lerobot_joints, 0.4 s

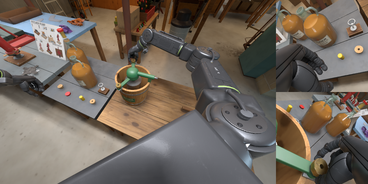R joints 75 48 -73 73 98 -58 -33, 628 -243 268, 1 2 -100, 64 77 2, 11, tips 3 23 105, 23 55 106, 5 37 58, -9 35 52, -18 34 47. L joints 109 58 -114 90 99 -59 5, 561 299 313, -22 8 -97, -88 42 23, 23, tips 13 -21 105, 18 -56 106, 4 -57 106, -11 -57 103, -23 -59 92. Torso joints 753. Base. Camera 118 -31 691, 50 -25 -83, -44 -90 0
{"right_j1.pos": 74.6, "right_j2.pos": 47.6, "right_j3.pos": -73.3, "right_j4.pos": 72.5, "right_j5.pos": 97.9, "right_j6.pos": -58.2, "right_j7.pos": -32.5, "right_grip.pos": 13, "right_thumb_x.pos": 2.9, "right_thumb_y.pos": 22.8, "right_thumb_z.pos": 104.6, "right_index_x.pos": 23.4, "right_index_y.pos": 54.8, "right_index_z.pos": 105.7, "right_middle_x.pos": 5.4, "right_middle_y.pos": 37.3, "right_middle_z.pos": 57.9, "right_ring_x.pos": -8.5, "right_ring_y.pos": 35.2, "right_ring_z.pos": 52.1, "right_little_x.pos": -18.5, "right_little_y.pos": 33.9, "right_little_z.pos": 47.1, "left_j1.pos": 108.8, "left_j2.pos": 57.7, "left_j3.pos": -113.7, "left_j4.pos": 90.0, "left_j5.pos": 99.3, "left_j6.pos": -58.5, "left_j7.pos": 4.9, "left_grip.pos": 28, "left_thumb_x.pos": 12.6, "left_thumb_y.pos": -21.5, "left_thumb_z.pos": 104.7, "left_index_x.pos": 17.6, "left_index_y.pos": -56.4, "left_index_z.pos": 105.7, "left_middle_x.pos": 3.7, "left_middle_y.pos": -57.0, "left_middle_z.pos": 105.9, "left_ring_x.pos": -10.5, "left_ring_y.pos": -57.4, "left_ring_z.pos": 102.5, "left_little_x.pos": -23.4, "left_little_y.pos": -58.7, "left_little_z.pos": 91.6, "t1.pos": 753.4, "forward.pos": 0.0, "left.pos": 0.0, "turn_left.pos": 0.0}

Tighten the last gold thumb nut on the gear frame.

{"right_j1.pos": 74.6, "right_j2.pos": 47.7, "right_j3.pos": -73.3, "right_j4.pos": 72.7, "right_j5.pos": 97.9, "right_j6.pos": -58.1, "right_j7.pos": -32.4, "right_grip.pos": 0, "right_thumb_x.pos": 16.8, "right_thumb_y.pos": 33.8, "right_thumb_z.pos": 100.6, "right_index_x.pos": 13.9, "right_index_y.pos": 43.7, "right_index_z.pos": 101.6, "right_middle_x.pos": 5.4, "right_middle_y.pos": 37.3, "right_middle_z.pos": 57.2, "right_ring_x.pos": -8.5, "right_ring_y.pos": 35.2, "right_ring_z.pos": 51.7, "right_little_x.pos": -18.1, "right_little_y.pos": 34.0, "right_little_z.pos": 46.7, "left_j1.pos": 108.8, "left_j2.pos": 57.8, "left_j3.pos": -113.7, "left_j4.pos": 90.2, "left_j5.pos": 99.3, "left_j6.pos": -58.5, "left_j7.pos": 4.9, "left_grip.pos": 28, "left_thumb_x.pos": 12.6, "left_thumb_y.pos": -21.5, "left_thumb_z.pos": 104.7, "left_index_x.pos": 17.6, "left_index_y.pos": -56.4, "left_index_z.pos": 105.8, "left_middle_x.pos": 3.2, "left_middle_y.pos": -56.8, "left_middle_z.pos": 105.8, "left_ring_x.pos": -10.6, "left_ring_y.pos": -58.1, "left_ring_z.pos": 102.7, "left_little_x.pos": -23.6, "left_little_y.pos": -58.5, "left_little_z.pos": 91.7, "t1.pos": 753.4, "forward.pos": 0.0, "left.pos": -0.1, "turn_left.pos": 0.0}
